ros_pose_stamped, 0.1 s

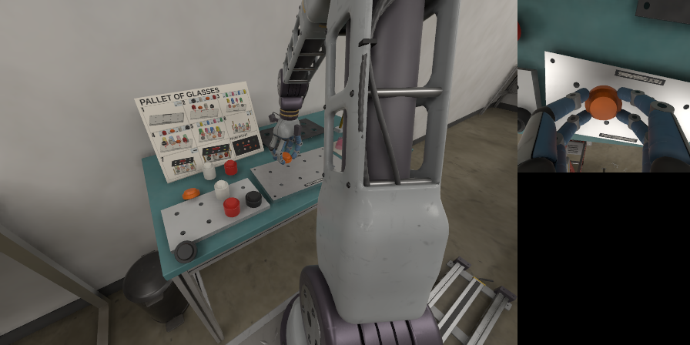R 748 -232 70, -2 1 -100, 15 -99 -2, 39, tips 19 -27 146, 18 27 146, -18 26 146, -18 -27 146. Base. Camera 300 147 467, 66 -39 -64, -51 -86 0
pose: {position: {x: 0.7480, y: -0.2316, z: 0.0704}, orientation: {x: -0.997, y: -0.077, z: 0.012, w: 0.007}}
gripper: {position: 0.0385}
thumb: {thumb_x: 0.0188, thumb_y: -0.0275, thumb_z: 0.1460}
index: {index_x: 0.0184, index_y: 0.0271, index_z: 0.1459}
middle: {middle_x: -0.0184, middle_y: 0.0263, middle_z: 0.1458}
ring: {ring_x: -0.0184, ring_y: -0.0271, ring_z: 0.1460}
base: {forward: 0.0000, left: 0.0000, turn_left: 0.000}

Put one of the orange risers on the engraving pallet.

pose: {position: {x: 0.7453, y: -0.2544, z: 0.0564}, orientation: {x: -0.996, y: -0.086, z: 0.001, w: 0.000}}
gripper: {position: 0.0237}
thumb: {thumb_x: 0.0178, thumb_y: -0.0165, thumb_z: 0.1430}
index: {index_x: 0.0194, index_y: 0.0101, index_z: 0.1409}
middle: {middle_x: -0.0174, middle_y: 0.0103, middle_z: 0.1408}
ring: {ring_x: -0.0174, ring_y: -0.0101, ring_z: 0.1410}
